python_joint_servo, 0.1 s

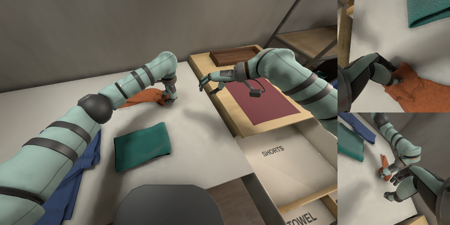R joints 58 67 -31 107 120 -67 -11, 536 -157 892, 9 24 -97, 31 91 26, 30, tips 12 18 104, 18 61 105, 3 61 105. L joints 84 17 -50 61 106 -117 -29, 587 16 777, 27 43 -86, 46 73 51, 9, tips 12 -25 106, 19 -45 106, 3 -48 106. Torso joints 141. Base. Head 0 42. Camera 213 -2 1233, 54 0 -84, 0 -100 0
right.servo_j([1.019, 1.164, -0.548, 1.872, 2.102, -1.162, -0.193])
right.gripper.move(0.030)
right.move_thumb(0.012, 0.018, 0.104)
right.move_index(0.018, 0.061, 0.105)
right.move_middle(0.003, 0.061, 0.105)
left.servo_j([1.470, 0.302, -0.875, 1.066, 1.853, -2.041, -0.510])
left.gripper.move(0.009)
left.move_thumb(0.012, -0.025, 0.106)
left.move_index(0.019, -0.045, 0.106)
left.move_middle(0.003, -0.048, 0.106)
torso.move(0.141)
base.move(0.000, 0.000, 0.000)
head.move(-0.001, 0.732)

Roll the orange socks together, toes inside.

right.servo_j([1.020, 1.163, -0.548, 1.872, 2.101, -1.162, -0.192])
left.servo_j([1.475, 0.301, -0.888, 1.068, 1.844, -2.048, -0.497])
left.gripper.move(0.000)
left.move_thumb(0.013, -0.029, 0.104)
left.move_index(0.018, -0.040, 0.104)
left.move_middle(0.003, -0.042, 0.105)
